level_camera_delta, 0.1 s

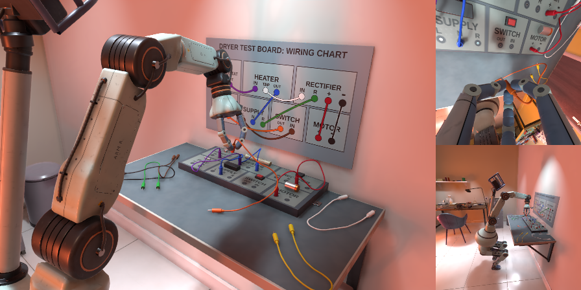R 47 344 878, 21 90 -38, 43 -44 -79, 9, tips 0 -13 145, 12 6 146, -10 6 146. Base. Camera 505, 0 36 93, 100 -1 0

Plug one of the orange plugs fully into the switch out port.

R528542519486505489491t500501500i487496494m513499494
